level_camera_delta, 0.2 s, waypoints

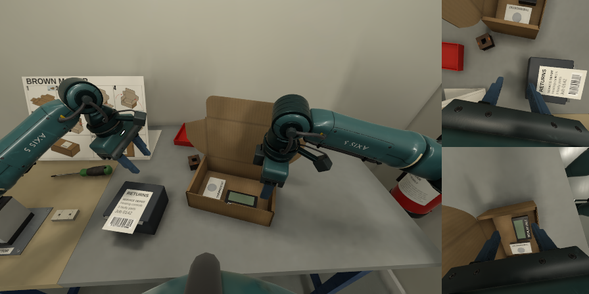R 116 377 300, -1 99 13, -26 12 -96, 65. L -222 364 363, 25 96 10, -26 17 -95, 50. Base. Head -4 41. Camera 1354, 0 66 76, 100 0 0

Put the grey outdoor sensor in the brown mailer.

R556500485511500493500 L500500500
